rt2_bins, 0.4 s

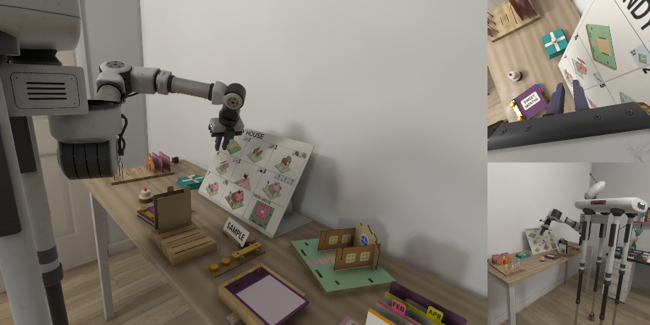R 676 256 1047, 6 52 -85, 99 -10 0, 17. Base. Camera 210 -676 1301, 50 82 -29, 86 -51 4

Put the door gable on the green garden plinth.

0 103 200 123 127 128 135 216 128 128 128
